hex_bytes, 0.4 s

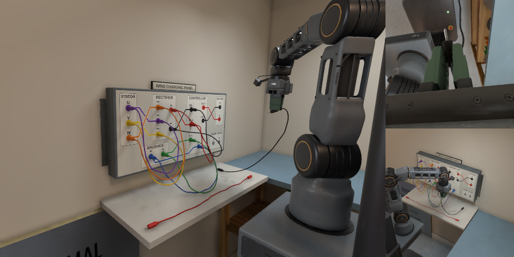R 328 29 839, -3 100 4, 68 -1 73, 12. Base. Camera 378, 0 15 99, 100 -3 0

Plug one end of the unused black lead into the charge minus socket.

748802746800800800FFF800800800
